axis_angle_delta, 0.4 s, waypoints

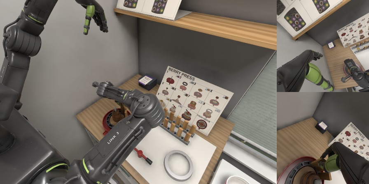R 500 9 1020, 0 0 -100, 100 -3 0, 0, tips 17 36 124, 16 56 125, 6 45 63, -10 43 55, -22 42 51. L 499 94 1439, -22 -3 -97, -97 -9 23, 96, tips 15 12 123, 21 -106 124, 4 -106 125, -13 -107 122, -28 -104 102. Base. Camera 107 -417 1651, 58 43 -69, 58 -81 -2

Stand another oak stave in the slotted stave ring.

right position: 0.0 0.0 -1.2; rotation: -0.12 -0.12 0.99 0.6; thumb: 0.2 1.1 -0.4; index: 0.2 -1.0 -0.3; middle: 0.0 0.0 0.0; ring: 0.0 0.0 0.0; little: 0.1 -0.1 0.0
left position: 0.0 0.0 0.0; rotation: 0.46 0.19 -0.86 0.5
base: 0.0 0.0 0.0
